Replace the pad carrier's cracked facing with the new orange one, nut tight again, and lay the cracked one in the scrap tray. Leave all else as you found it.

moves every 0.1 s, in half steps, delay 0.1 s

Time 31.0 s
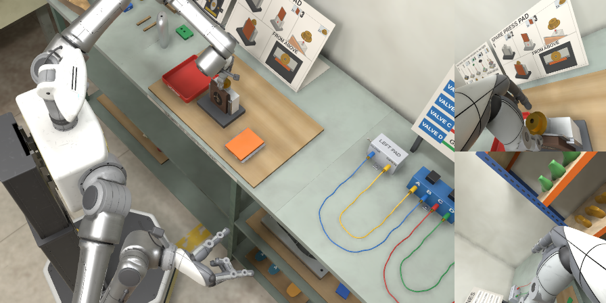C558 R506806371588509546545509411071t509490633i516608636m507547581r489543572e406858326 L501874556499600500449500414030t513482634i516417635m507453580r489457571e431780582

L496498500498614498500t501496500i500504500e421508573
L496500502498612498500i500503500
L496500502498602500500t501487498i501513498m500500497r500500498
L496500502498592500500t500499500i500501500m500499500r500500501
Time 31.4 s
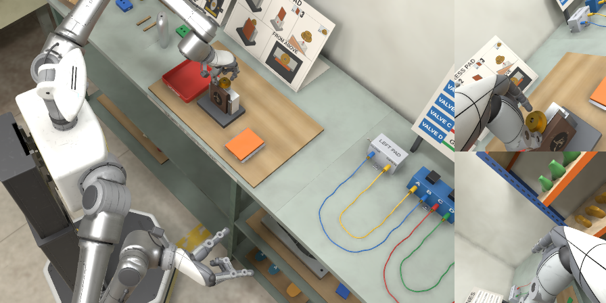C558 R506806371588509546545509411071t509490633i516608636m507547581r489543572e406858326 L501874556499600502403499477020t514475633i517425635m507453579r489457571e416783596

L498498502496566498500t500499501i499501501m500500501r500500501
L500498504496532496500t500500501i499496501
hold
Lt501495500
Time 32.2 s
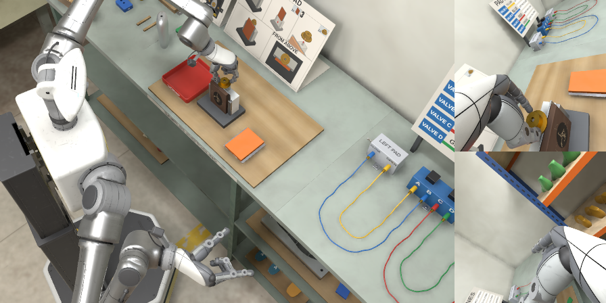C558 R506806371588509546545509411071t509490633i516608636m507547581r489543572e406858326 L501874556500600500400500507013t515470634i517429634m507453579r489457571e410788602

Lt503469488i504526490r500500497
Lt503469488i504526490m500500497r500500497
L498498498500480500500t503473490i504523492m500500497r500500497
L498498498500446500500t502475491i504521493m500500497r500500497e532460463
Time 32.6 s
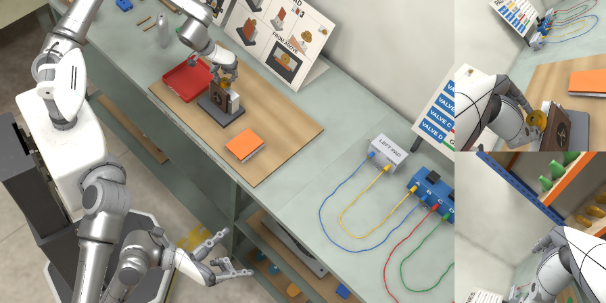C558 R506806371588509546545509411071t509490633i516608636m507547581r489543572e406858326 L501875556500600500400500502011t515468634i516430634m507453575r489457566e411787601

L498498498500416500500t502478493i503519494m500500497r500499497
L500498498500398500500t501479494i502518495m500500497r500499497
L500498498502388500500t501480494i502517495m500500497r500499497e581474423
L500498500504386500500t502480494m500500497
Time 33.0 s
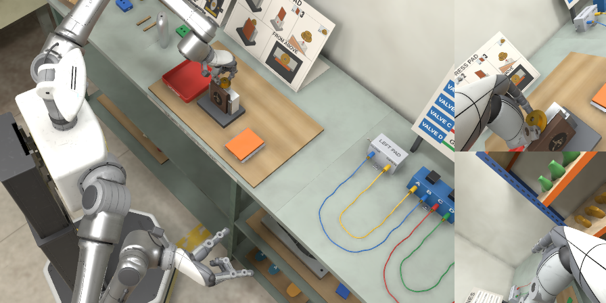C558 R506806371588509546545509411071t509490633i516608636m507547581r489543571e406858326 L501874556500600499422499437012t515469634i516430634m507453571r489455562e423780589

L500498500504386500500t502480493i503516495m500499498r500499498
L500498500502386500500t502480494m500499498e579512427
L500498500502384502500t501480494i502515495m500499499r500498499
L500498500502386502500t502480494m500499499
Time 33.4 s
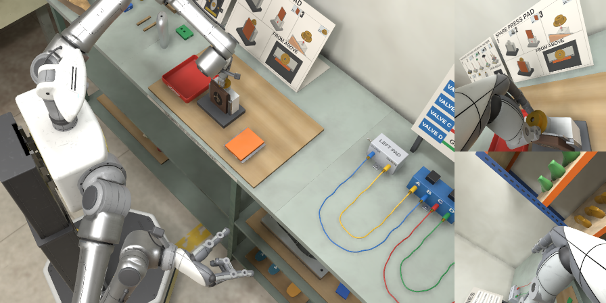C558 R506806371588509546545509411071t509490633i516608636m507547581r489543571e406858326 L501874556500600499494499400012t515469634i517430634m507452568r489454560e438782575

L502500500502386502500t501480494
L500500500502386500500t501481494
L500498502502386500500t502481494
L500498502500386500500t501482494e529556491
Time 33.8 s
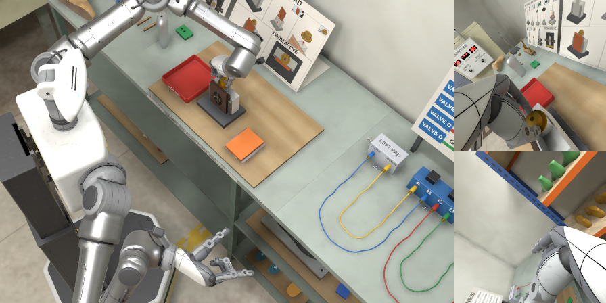C558 R506806371588509546545509411071t509490633i516608636m507547581r489543572e406858326 L501874556500600500570500429012t515469634i516429634m507451568r489453560e448793569

L500500502500384500500t501482495
L498500502500384500500t501482495
L498498504500386500500t501483495
L498498504498386500500t501483495
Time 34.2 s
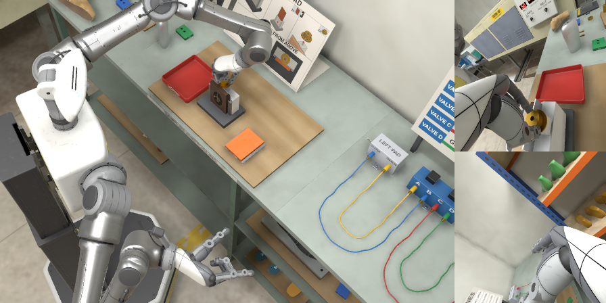C558 R506806371588509546545509411071t509490633i516608636m507547581r489543571e406858326 L502874556500600500600500504012t516468634i516428634m507451568r489453560e449803573

L498498504498386500500t501483495e469524553
L498498504498386500500t501483495
L498498502500384498500t501483495
L496498502498384498500t501483495
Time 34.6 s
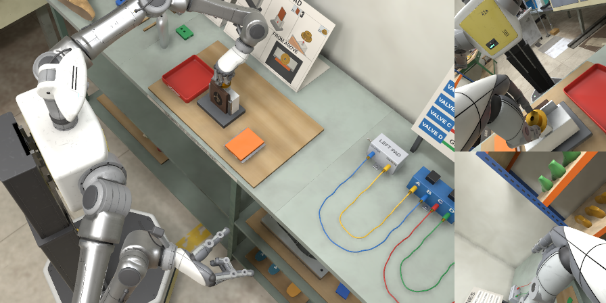C558 R506806371588509546545509411071t509490633i516608636m507547581r489543572e406858326 L502874556500600501564499577012t516468634i516428634m507451568r489453560e440806586

L496498502498384498500t501483495
L496498502496386498500t501482495e409474568
L496498502496388498500t501482495
L496498502498390498500t501482495
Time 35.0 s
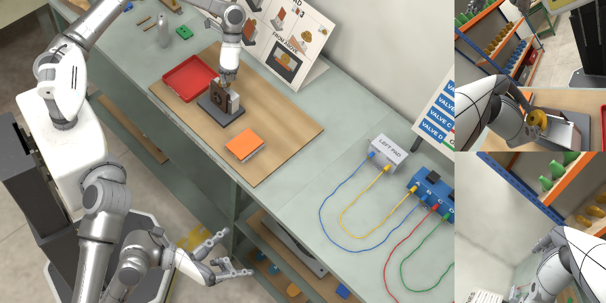C558 R506806371588509546545509411071t509490633i516608636m507547581r489543572e406859326 L502874556500600501487499599012t515469634i516429634m507451568r489453560e423800600

L496498500498416498500t500491497i501508498
L496498500496458498500t500500499i500500501
L498498500498508498500t500501500i500499500
L498498500498552500500
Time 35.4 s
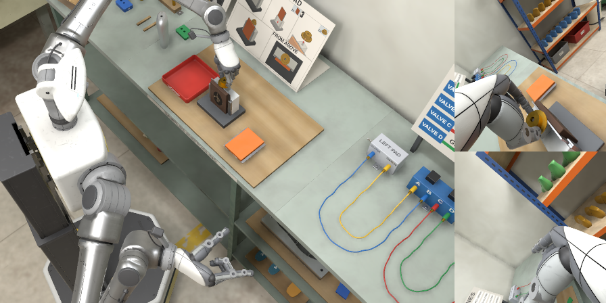C558 R506806371588509546545509411071t509490633i516608636m507547581r489543571e406858326 L501874556500600500456500590015t515471634i516428635m507451568r489453560e416797603

L498498500500584500500i500499499
L498498500500602500500t500501500i500499500
L498496500500612500500t499504500i500496500m500500501
L498496498500614502500t498510500i500489501m500501506r500502505e593524426
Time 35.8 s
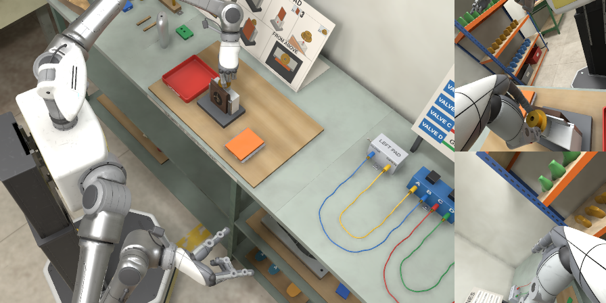C558 R506806371588509546545509411071t509490633i516608636m507547581r489543571e406858326 L501874556501600499524500597018t515472634i516425634m507451568r489453560e430805596

L498498498502614502500t498510500i500489501m500502508
L498498498504614500500i500494501m500501508r500501506
L496498500504614500500i500499500m499500506r500501506
L496498500504614502500i500501500
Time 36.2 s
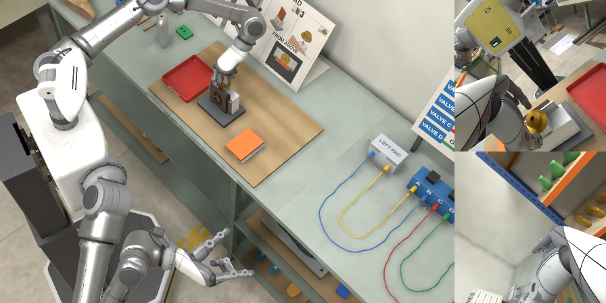C558 R507806371588509546545509411071t509490633i516608636m507547581r489543571e406858326 L502874556501600498588500548032t513482634i516415635m507453578r489455568e445807581

L496496500504614502500i500501500m500500502r500501503e538470433
L498496500504614500500
L496496500504614500500m500500501
L496496502504614500500
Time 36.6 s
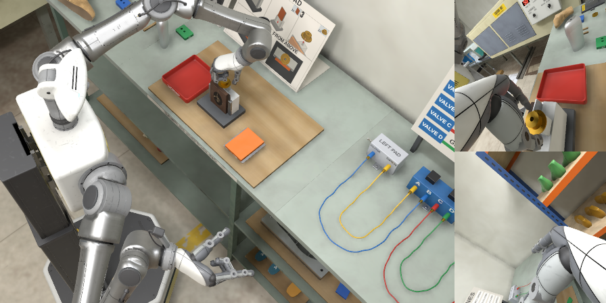C558 R506806371588509546545509411071t509490633i516608636m507547581r489543572e406858326 L501874556500600499595499467032t513482634i516416635m507453580r489456571e449799571

L498496502504614500500
L498496502502614498500e478440496
L498496500502614498500
L496496500502614500500
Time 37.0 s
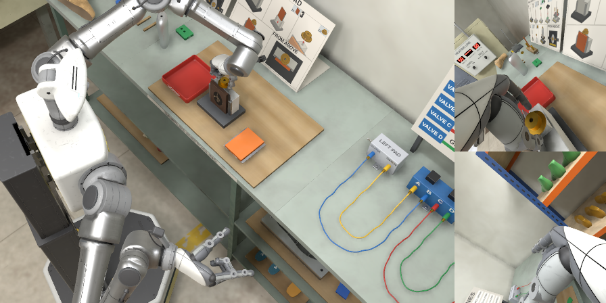C558 R506806371588509546545509411071t509490633i516608636m507547581r489543572e406858326 L502874556500600500539500408032t513482634i516416635m507453580r489456571e445787571

L496496500500614500500
L498496502500614498500
L498498502500614498500t500497500i500504500e435474556
L496496500500614498500t500499500i500502500
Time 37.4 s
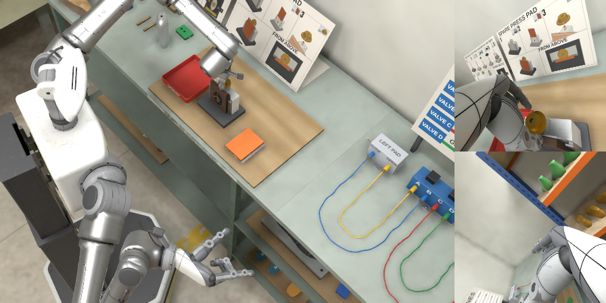C558 R506806371588509546545509411071t509490633i516608636m507547581r489543572e406858326 L502874556499600500458500409031t513482634i516417635m507453580r489456571e433780581

L496496500498614498500t501492499i501508499m500500498r500500499
L496498502498614498500t500498500i500503500m501500500r500500501e419514575
L496500502498606498500t501497500i500504500m500500501r500500501
L496502502498596498500t500498500i499503500
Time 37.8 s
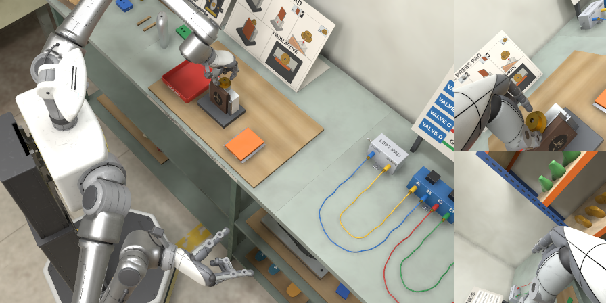C558 R506806371588509546545509411071t509490633i516608636m507547581r489543571e406858326 L501874556499600501405499469024t514477634i516422635m507453580r489456571e417782595

L498500502496582498500t501497500i500505500
L500498502496550498500t501497500i500504500
L500496504496518498500t501497500i500504500
Lt501497500i500505500
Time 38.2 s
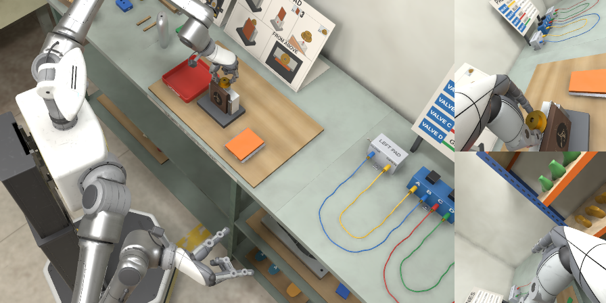C558 R506806371588509546545509411071t509490633i516608636m507547581r489543571e406858326 L501874556499600501400499507018t515474634i516427635m507453580r489456572e411788602

Lt501497500
Lt500497500i500505500
L496500500500494500500t500498500i500504499
L496500500500466500500t500491498i501511497m500500498r500500498
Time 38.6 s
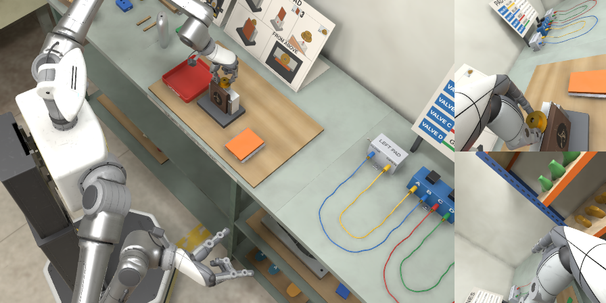C558 R506806371588509546545509411071t509490633i516608636m507547581r489543571e406858326 L501874556500600500400500506015t515472634i516429636m507453580r489456572e411788602

L496500500500434500500t501484496i503518494m500500496r500500497
L496500500502408500500t501482495i503520493r500500497
L496500498502394500500t501481495i503522493m500500497r500500497e575466428
L496500498502388500500t501481495i503521493m500500497r500500497
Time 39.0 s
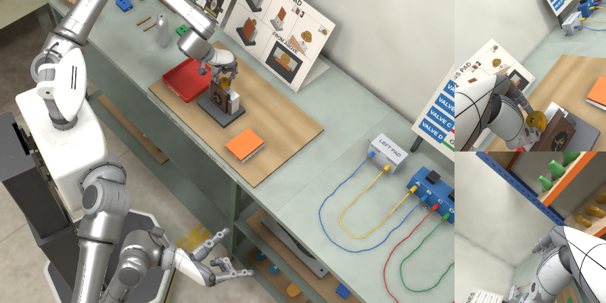C558 R506806371588509546545509411071t509490633i516608636m507547581r489543571e406858326 L501874556500600499415500448012t515470634i516431635m507453576r489456568e421781592

L498500498502386502500t501481495m500500497r500500497
L498500498502384502500t501481494m500500497r500500497e584506421
L496500498502384502500t501481494m500500497r500499497
L498500498502386502500t501481494m500500497r500499497
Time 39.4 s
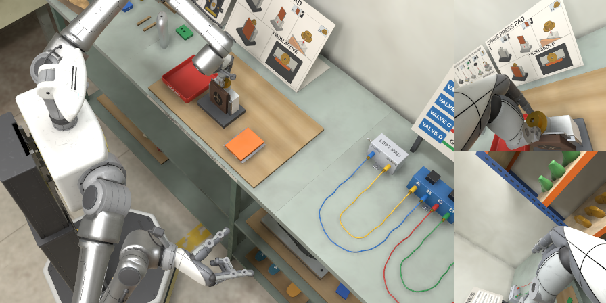C558 R506806371588509546545509411071t509490633i516608636m507547581r489543571e406858326 L501874556500600500482500402012t515470634i516431635m507453572r489456564e437781577

L498500498500386502500t501481495m500500497r500499497
L498500498500386500500t501481495m500500497r500499498
L500500498500386500500t501481495m500499498
L500500498500386500500t501481494m500499498r500499499e536554481
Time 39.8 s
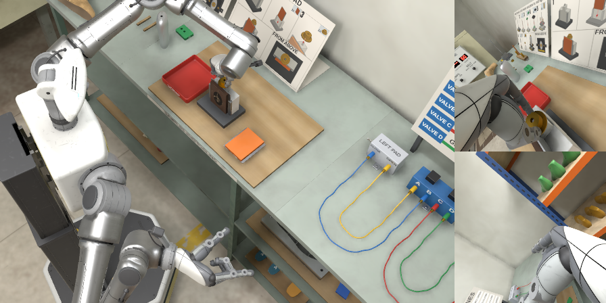C558 R506806371588509546545509411071t509490633i516608636m507547581r489543571e406858326 L501874556500600500561500421012t515470634i516431635m507452569r489454561e447791570

L500500498500386500500t501481494
L500500498500386500500t501482494
L500500500498386500500t501482495
L500500500498386498500t501483495
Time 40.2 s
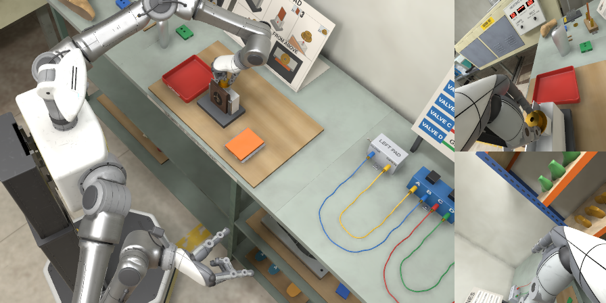C558 R506806371588509546545509411071t509490633i516608636m507547581r489543572e406858326 L501874556499600501600501492012t515469634i516430635m507452567r489454560e450802571

L500500500498386498500t501483495
L500500500498386498500t501483495e464524559
L500500502498386498500t501483495
L500500502498386498500t501483495e435496574
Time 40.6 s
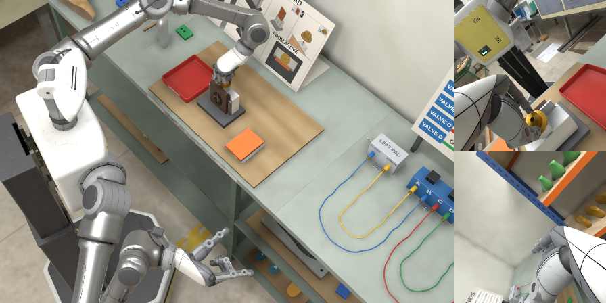C558 R506806371588509546545509411071t509490633i516608636m507547581r489543571e406858326 L501874556499600501580500560012t515470634i516430635m507452567r489454560e445807580

L500500502496386498500t501482495
L500500502496384498500t501482495
L500500502498384498500t501482494
L500500504498388496500t501482494e411460550
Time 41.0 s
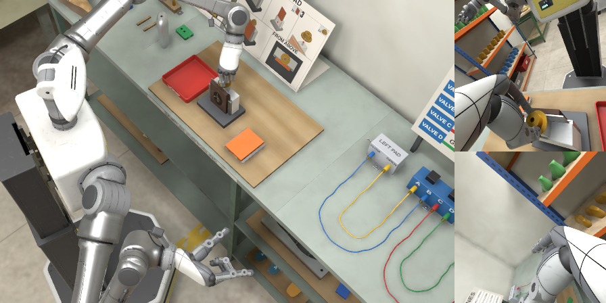C558 R506806371588509546545509411071t509490633i516608636m507547581r489543572e406859326 L501874556499600501498499600013t515470634i516431635m507452567r489454560e425802598

L498500504498396496500t501485496i503516495
L498498502498432498500t500494499i501506499
L498498502498478498500t500499500i500499500
L498498502500528498500t500499500
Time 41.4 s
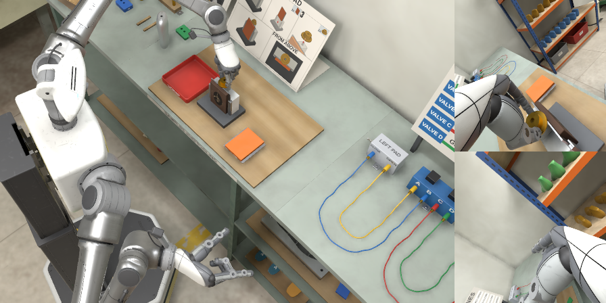C558 R506806371588509546545509411071t509490633i516608636m507547581r489543572e406858326 L502874556500600500452500588015t515472634i517430635m507452567r489454560e415796602

L496496502500568498500t500500499i499499500
L498496500500594500500t500501500i500500499
L498496500500608502500t499503500i500499500
L498496500500614502500t499506500i500494499m500501503r500501503
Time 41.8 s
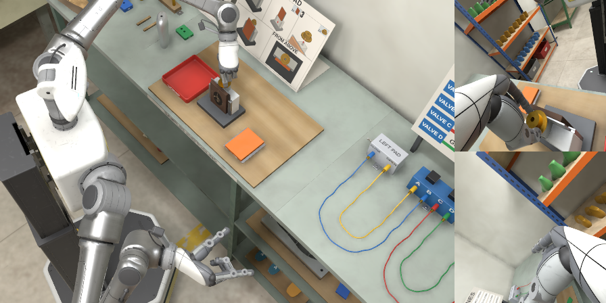C558 R506806371588509546545509411071t509490633i516608636m507547581r489543571e406858326 L501874556501600500511500599017t515473634i516427635m507452567r489454560e427803597

L498498500500614500500t499508500i501489500m500502507r500501506
L498498498502614500500t499508500i501489500m500502508r500501506e586512417
L498498498502614502500i500495500m500500507r500501506
L498496498504614502500m500499505r500501505
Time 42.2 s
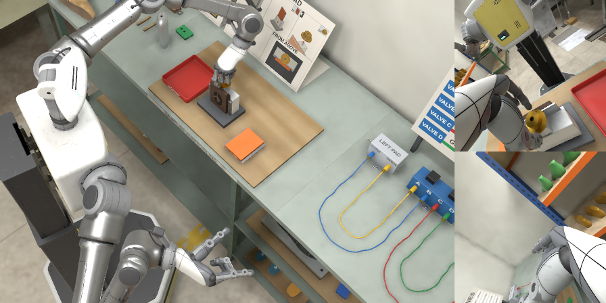C558 R506806371588509546545509411071t509490633i516608636m507547581r489543572e406858326 L502874556501600499581500559031t513482634i517415635m507454576r489455567e443807582

L496498498504614500500m500499504r500501504
L496496500504614500500
L496496500504614502500e519456449
L496496500504614502500
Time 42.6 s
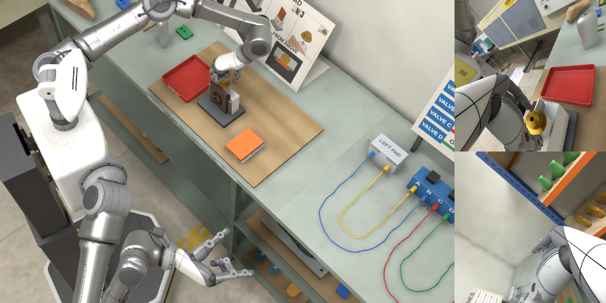C558 R506806371588509546545509411071t509490633i516608636m507547581r489543571e406858326 L501874556500600499598500480032t513483634i516416635m507453580r489456571e449801571

L498496500502614500500
L498496500502614500500
L498496500502614500500e474442502
L498496500500614500500
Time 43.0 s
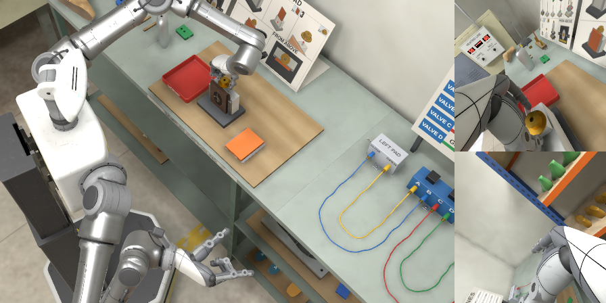C558 R506806371588509546545509411071t509490633i516608636m507547581r489543571e406858326 L502874556500600500550500414032t513483634i516416635m507453580r489456571e446789570

L496496500500614500500
L496496500500614498500
L496496500500614498500t500499500i500501500e439466549
L496496500500614498500t501496500i500504500
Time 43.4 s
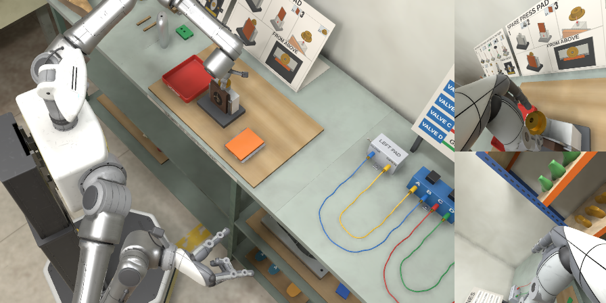C558 R506806371588509546545509411071t509490633i516608636m507547581r489543571e406858326 L502874556499600500470500405032t513483634i516416635m507453580r489456571e435781578

L496496500500614498500
L496498500498614500500t501496500i500503500
L496500502498614500500i500503500e421520573
L496500502498604498500t500501500i500500501
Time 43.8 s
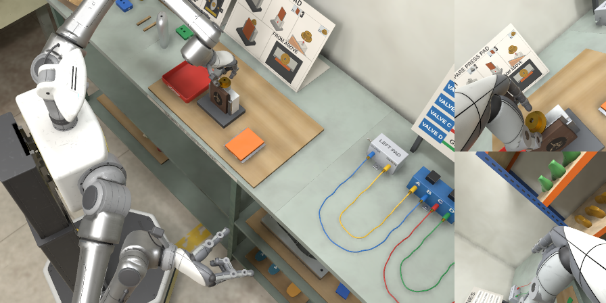C558 R506806371588509546545509411071t509490633i516608636m507547581r489543572e406858326 L501874556498600501409499458025t514478634i516420635m507453580r489456571e419781593

L496500502496592498500t500499500i500502500
L498500502496570498500t501496500i500505500
L500498502496536496500
L500498502t501496500i500505500
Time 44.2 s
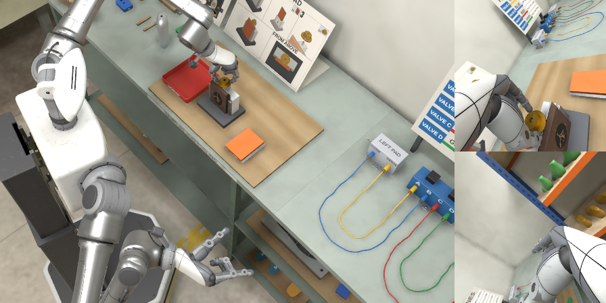C558 R506806371588509546545509411071t509490633i516608636m507547581r489543572e406859326 L501874556500600501400500507021t514475634i516424635m507453580r489456571e411788602

Lt501497500i500505500
Lt501497500i500505500
L496498502500500500500t500497500i500505500
Rt500502500i500503499 L496498502500496500500t500497500i500505500
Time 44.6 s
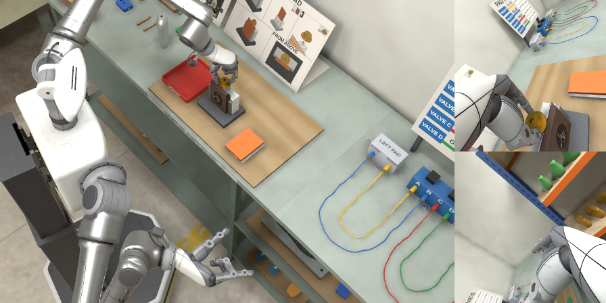C558 R506806371588509546545509411071t509490633i516608636m507547581r489543571e406858326 L501874556500600500400500507015t515472634i516429636m507453580r489456571e410788602

R502502504506498501500 L496500500500470500500t500495499i501506498
R505506507512498501500 L496500500500438502500t501488497i502513496m500500497r500500497
R513514509522496502500 L498500500500410502500t501482495i503521493e558456441
R519520514530496503500 L498498500502394500500t501483495i503520493m500500496r500500497
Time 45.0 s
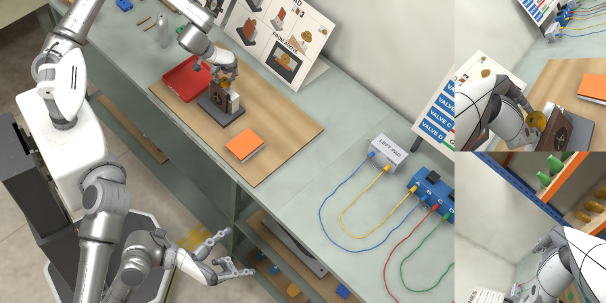C558 R508807372588507547546515412069t509492633i517607636m507547581r489543571e407859326 L501874556499600499403499477013t515470634i517429636m507453578r489456569e413785599

R524522518536494503500 L498500500502386500500t501483495m500500497r500500497
R524522520536494503500 L498500500502386500500t501481495i503520494m500500497r500500497
R524522520536494505500 L498498498502386502500t502480494i503519494m500500497r500500497e584502419
R524524518538494505500 L498498498502386502500t502480494m500500497r500499497
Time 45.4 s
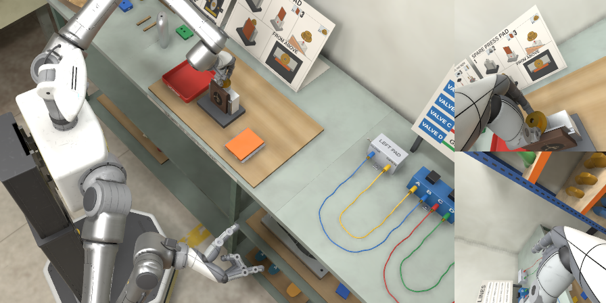C558 R514813377585494552549541423069t509492633i517607636m507547581r489543571e415865328 L501874556500600499460499408013t515471634i517431635m507453574r489456565e432780581

R524524518538494505500 L498500498502386502500t502480494m500500497r500499497
R524524520538494503500 L498500500502386502500t502480495m500500497r500499497
R524524522536494505500 L498500500502386502500t502481495m500500497
R524524526535494507500 L500500500500384500500t502480494m500499497r500499498
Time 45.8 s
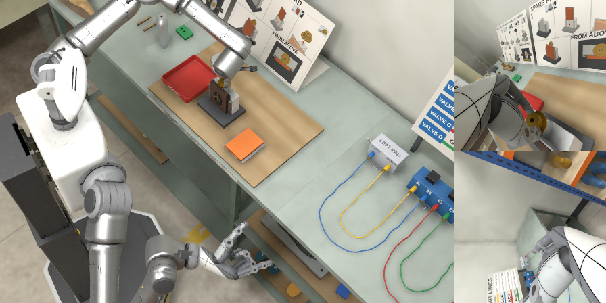C558 R520818381584483552550562440069t509492633i517607636m507547581r489543571e422872330 L501874556500600500541500409013t515470634i517431635m507453570r489455561e444788571

R523524530535494509500 L500500500500386500500t502481494
R523524534535494509500 L500500500500386500500t502481494r499499499e527556492
R523524538535494511500 L500500500498386500500t502481494
R523526538535492511500 L500500500498386500500t502482495r500499500
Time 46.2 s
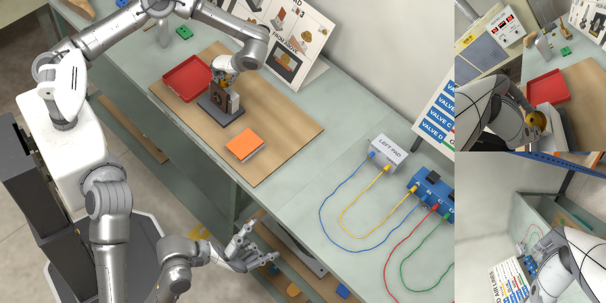C558 R526823387583474550548579461069t509492633i517607636m507547581r489543571e430877333 L501874556500600500595500469012t515469634i517430636m507452568r489454560e450799570

R522526540535492511500 L498500502498386500500t502483495i503521493
R523524538535494511500e535520517 L498500502500386498500t502483495
R523524538535494513500 L498500502500386498500t501482495
R522526540535494513500 L498500502498386498500t501483495e450510568
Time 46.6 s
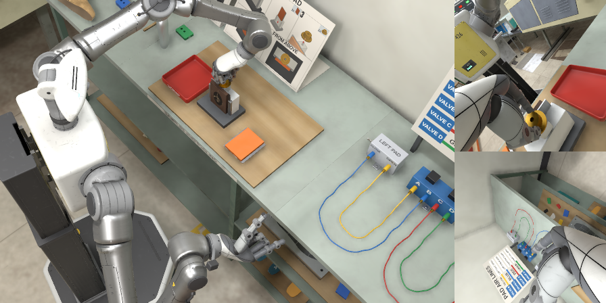C558 R532829395583469546542590486069t509492633i517607636m507547581r489543571e437882337 L501874556500600501587500550012t515469634i518430636m507452568r489453560e445806580

R520526544533494513500 L498500502496386498500t502482495
R518524548533494515500 L498500502498384498500t502482495
R515524554532492519500 L498500502498384498500t502482495
R515524558532492521500 L498500502498384498500t502481494e410472564
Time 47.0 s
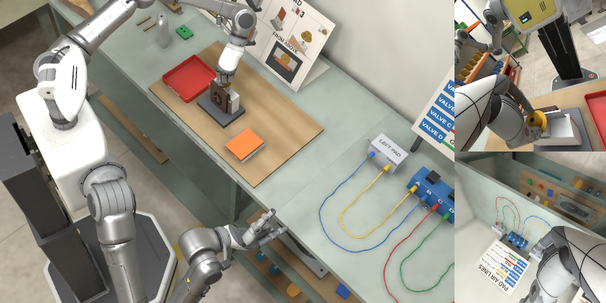C558 R536835405585467542532594511069t509492633i517607636m507547581r489543571e445888343 L501874556499600501522499598013t515470634i518431635m507452568r489453560e430804595

R515524560530492521500 L498500502498388496500t502481494
R513524559530492521500 L498500502498394496500t502484496i501517495
R513524559530494521500 L498498504496428496500t501493498i500507498
R513524559530494521500 L498498504496472498500t500499500i500499500
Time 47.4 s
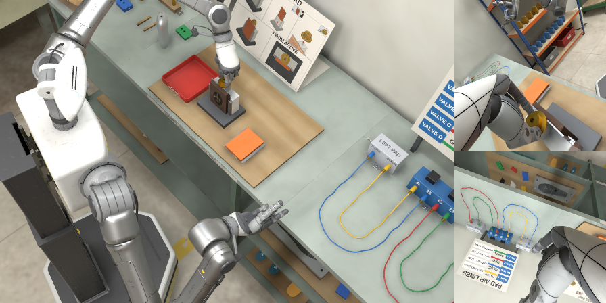C558 R539840416587470539518593531069t509492633i517607636m507547581r489543572e452891349 L501874556499600501456499590013t515470634i517431635m507452568r489453560e417797602

R512524563530492521500 L500498502498524500500t500501500
R508522565530492523500 L500496500500564500500i501500500
R504522569528492525500 L498496502500590498500t500501500i501500500
R498522570526492526500 L496496500500604500500t500502500i501499500
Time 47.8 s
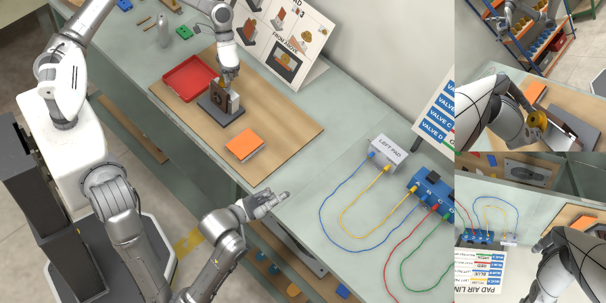C558 R543846432590477537500584555069t509492633i517607636m507547581r489543572e462898361 L502873556501600500489500599016t515472634i517427636m507452568r489453560e422801601

R491520574524492528500 L496496500500610500500t499506500i500495500m500501502r500501502e594530436
R489520575524490528500 L498496498502612500500t498508500i499490499m500501506r500502506
R491522577524490528500 L498498498502612500500t499509500i499488499m500502508r500503507
R491522575524492528500 L496498498502612502500t499505500i499494500m499501508r500502507
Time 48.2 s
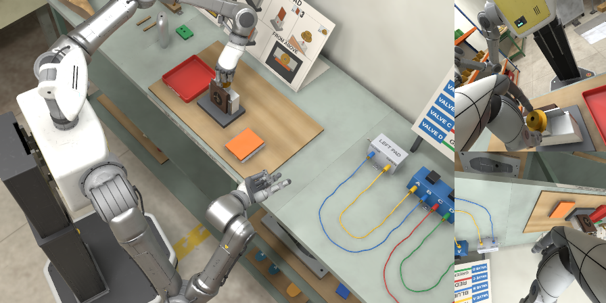C558 R542852448592489539480570568069t509492633i517607636m507547581r489543572e470902372 L502873556502600499564500577029t514480634i517417635m507453574r489456566e439806588

R487520577521492530500 L496498500504612502500m499500506r500501505
R483520577519492530500 L496498500504612502500e553486425
R477520578517492532500 L496496498504612500500
R471522580515492534500 L496496498504612500500r500500501e523456444
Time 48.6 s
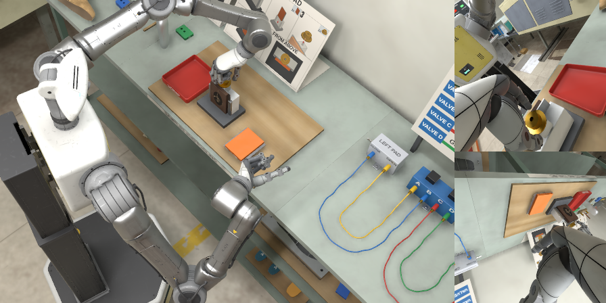C558 R539857464591503542462553576069t509492633i517607636m507547581r489543572e475906385 L502873556501600499600499506032t513482634i516416636m506453580r489457571e448803574

R466522581515492534500 L496496500502612500500e515440447
R465522579513492535500 L496496500502612502500
R463522579513492535500 L496496500502612500500
R463522579511492535500 L498496500502612500500
